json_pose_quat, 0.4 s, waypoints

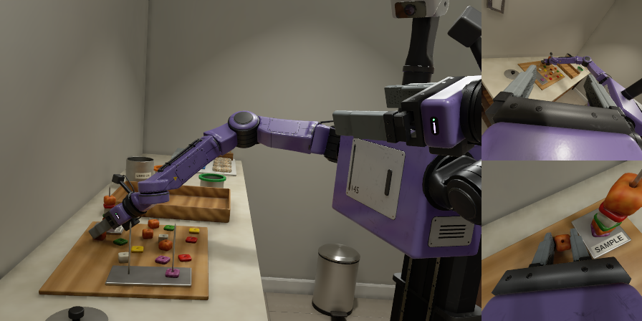R 725 -368 39, 65 -40 -65, -52 -86 1, 34. L 401 359 459, 34 -94 -9, -88 -35 33, 94. Base. Camera 711 815 481, -30 -94 -19, -95 29 8
{"right": {"position": [0.725, -0.368, 0.039], "rotation": [0.116, 0.874, -0.242, 0.405], "gripper": 0.034}, "left": {"position": [0.401, 0.359, 0.459], "rotation": [0.476, 0.667, -0.317, 0.478], "gripper": 0.094}, "base": [0.000, 0.000, 0.000]}

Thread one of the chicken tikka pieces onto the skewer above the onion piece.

{"right": {"position": [0.725, -0.368, 0.034], "rotation": [0.117, 0.873, -0.243, 0.407], "gripper": 0.026}}
